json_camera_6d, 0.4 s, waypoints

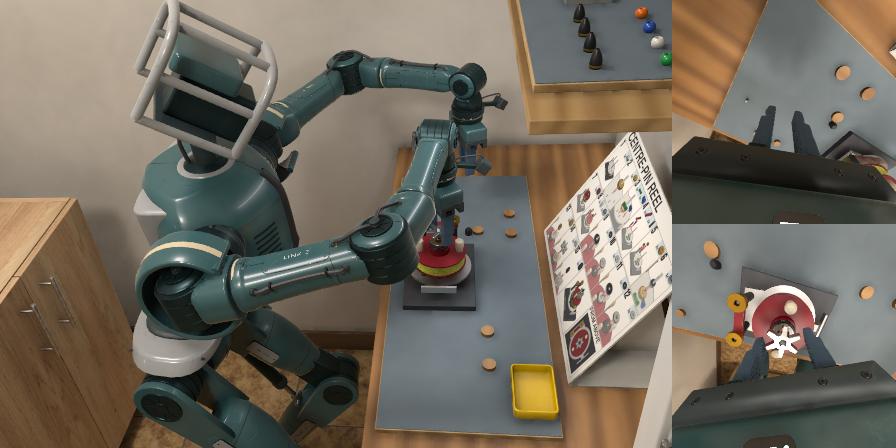R 199 12 1336, 11 79 61, 35 54 -76, 53. L 296 -131 1561, 10 80 60, 21 57 -80, 24. Base. Camera 976, -11 -79 -60
{"right": {"position": [0.199, 0.012, 1.336], "rotation": [0.931, -0.295, 0.216, 0.349, 0.541, -0.765], "gripper": 0.053}, "left": {"position": [0.296, -0.131, 1.561], "rotation": [0.972, -0.208, 0.110, 0.212, 0.568, -0.795], "gripper": 0.024}, "base": [0.000, 0.000, 0.000]}

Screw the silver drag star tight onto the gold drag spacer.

{"right": {"position": [0.199, 0.012, 1.336], "rotation": [0.885, -0.354, 0.302, 0.452, 0.505, -0.735], "gripper": 0.040}, "left": {"position": [0.296, -0.131, 1.560], "rotation": [0.972, -0.208, 0.110, 0.212, 0.568, -0.795], "gripper": 0.024}, "base": [0.000, 0.000, 0.000]}
